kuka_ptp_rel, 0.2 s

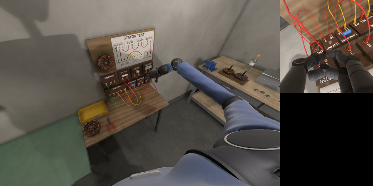R joints 34 54 -29 105 -57 -38 30, 892 -413 307, 69 11 -71, 22 91 36, 0, tips 0 -12 173, 15 8 173, -15 -25 120. Torso joints 933. Base. Head -20 45. Camera 133 -36 931, 66 -23 -72, -34 -94 0

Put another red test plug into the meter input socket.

PTP_REL {A1 2.73, A2 -2.58, A3 -1.05, A4 -5.23, A5 0.35, A6 1.23, A7 -4.06}
GRIP(0.5)
